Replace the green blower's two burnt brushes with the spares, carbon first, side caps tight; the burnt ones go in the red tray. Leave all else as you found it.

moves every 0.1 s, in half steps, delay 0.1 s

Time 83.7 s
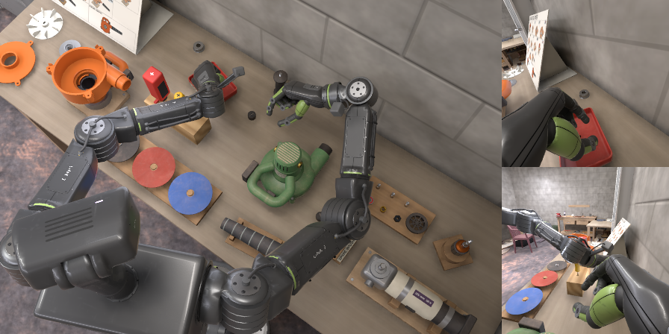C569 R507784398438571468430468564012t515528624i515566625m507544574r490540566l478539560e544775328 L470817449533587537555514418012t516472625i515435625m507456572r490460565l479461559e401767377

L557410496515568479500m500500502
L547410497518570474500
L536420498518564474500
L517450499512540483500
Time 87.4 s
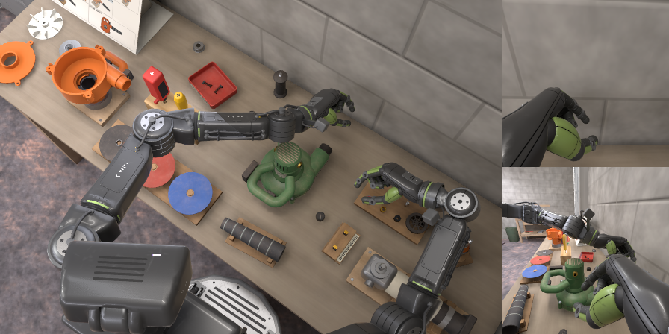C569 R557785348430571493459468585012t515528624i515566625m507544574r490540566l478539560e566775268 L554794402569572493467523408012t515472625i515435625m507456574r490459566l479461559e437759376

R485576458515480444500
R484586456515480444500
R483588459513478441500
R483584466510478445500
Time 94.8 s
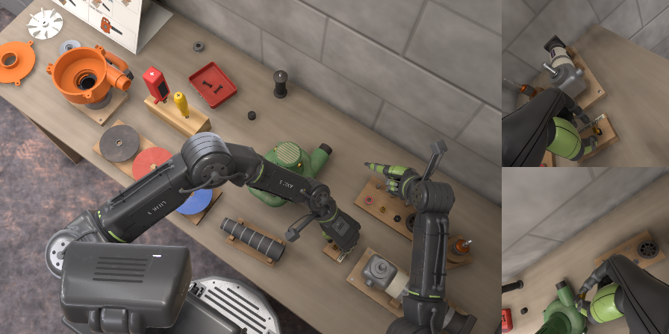C569 R567787364428548550564574521000t515535624i516556625m507545563r490543556l478542551e572767261 L545826324500600500422500563012t515472625i515435625m507456574r490459566l479461559e472727346

L496518499e501522504
L496510499e501516502
hold
hold
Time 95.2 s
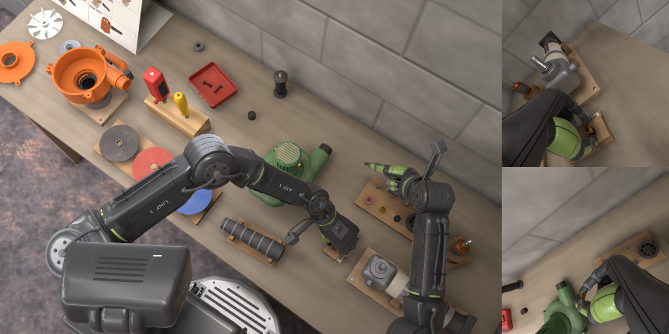C569 R567787364428548550564574521000t515535624i516556625m507545563r490543556l478542551e572767261 L545831323500600500422500563012t515472625i515435625m507456574r490459566l479461559e472732347

hold
hold
L496496501500498500500t500495500i501505500
L495496503
L496498501500498500500t499495500i500505500
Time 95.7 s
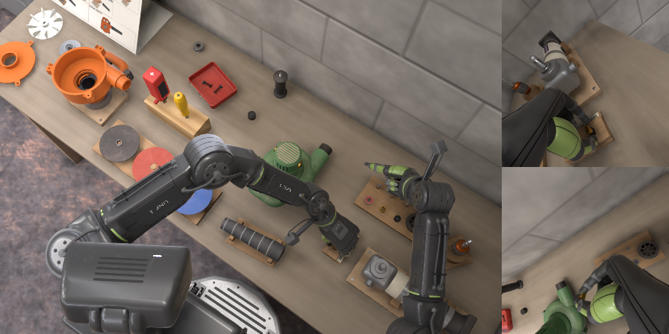C569 R567787364428548550564574521000t515535624i516556625m507545563r490543556l478542551e572768261 L545831323500600500422500562011t516471625i515435625m507456574r490459566l479461559e472732347

Lt499495500i500505500
L498498499t499495500i500505500
Lt500495500i501505500
Lt501498499i501503499
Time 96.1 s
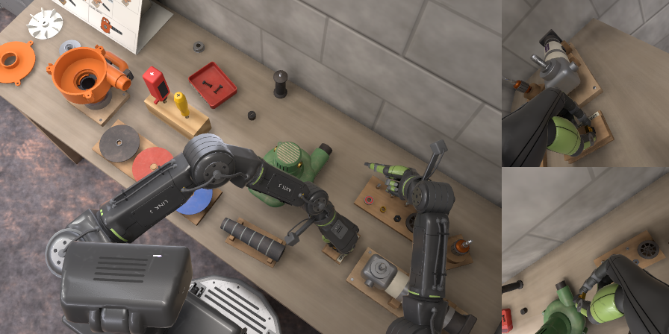C569 R567787364428548550564574521000t515535624i516556625m507545563r490543556l478542551e572768261 L545831324500600500421500562002t515466625i516441626m507456574r490459566l479461559e472732347

L496498499t501492497i501508497m500500499r500500499l500499499
Lt502487495i502513495m500500497r500500497l501500497
Lt501485495i502514495
Lm500500497r500500497l501499497
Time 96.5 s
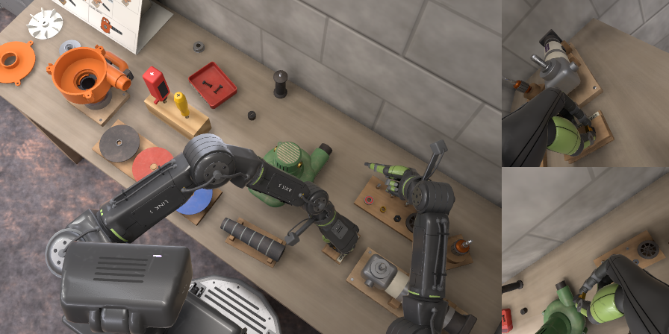C569 R567787364428548550564574521000t515535624i516556625m507545563r490543556l478542551e572768261 L545831324500600500421500562000t515464624i516443625m507456573r490459565l479461558e472732347

R492500498499500504500 L496494499m500500497r500500497l501499497
R469518493491496522500 L496484499m500500497e496496505
R444540485483492541500 L496472501502502499500m500500497r500500497l500500498e490490512
R418552480483496556500 L489464501510514486500e480482523
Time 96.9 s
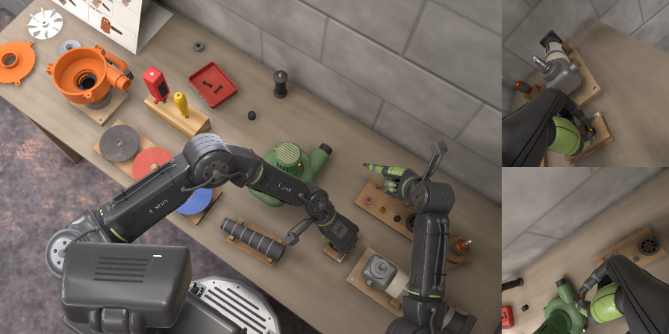C569 R564788363424544548558579520000t515535624i516556625m507545563r490543556l478542551e571768262 L544830323500600500421500562000t515464624i516443625m507456569r491459561l479460555e472731348

R403552475486506561500t503513496r500501500 L477460499518530474500t502486495m500500497r499500497l500500498e468478538
R401540476489520557500 L456452499527544466500e448468553
R407530483489528551500 L436446506533554460500e433466563
R421518497490528539500 L420440516535558458500m500500497r500499498l500499499e415464568
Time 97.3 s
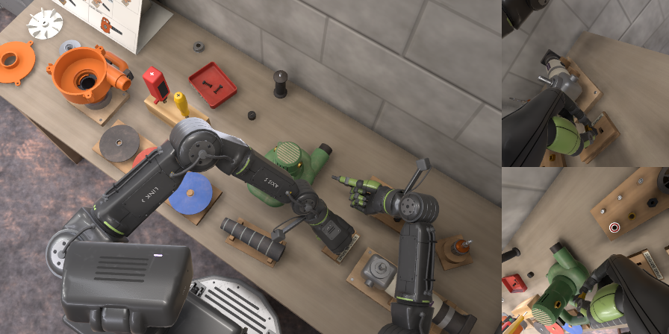C569 R546798358414514548521597508000t516535624i516556625m507545563r490543556l478542551e568779257 L541821324517598511435502576000t515464624i516443625m507456566r490460558l479460553e464725356

R442508514492522527500 L410440527537560461500e402468569
R467500513496512513500 L404440542539560462500
L404442557540560464500m500499499r500498499l500499499
R498500499500500500500 L406446570542560465500
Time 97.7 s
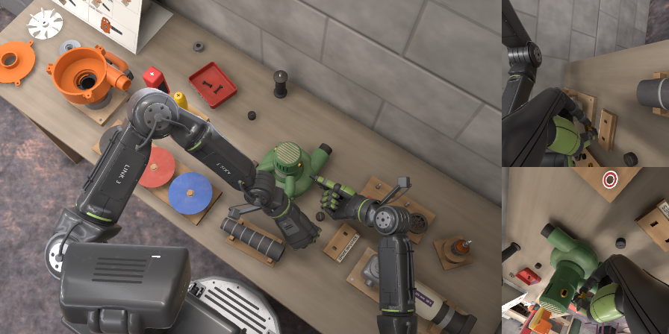C569 R533800360421499561500600501000t516535624i516556625m507545563r490543556l478542551e565785254 L524808330553582522473492596000t515464624i516443625m507456564r490459556l478459552e443717370

L413448580544560465500
L421452595546560466500
L428458606546558466500
L441468612548556466500
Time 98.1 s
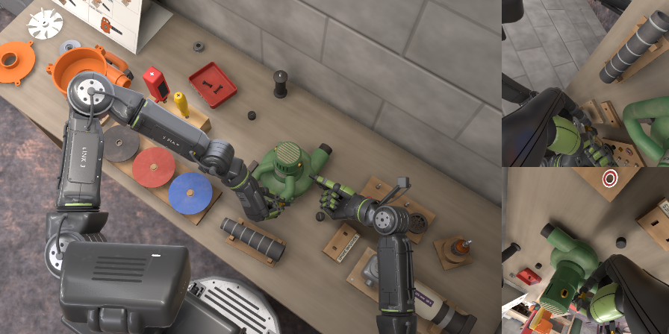C569 R533800360421499561500600501000t516535624i516556625m507545563r490543556l478542551e565786254 L507795346581557514510462592000t515463624i516443625m507455563r490457556l478458551e407726382

L453474615548556464500
L465480615547556462500
L475488611547556462500
L483498604546554459500
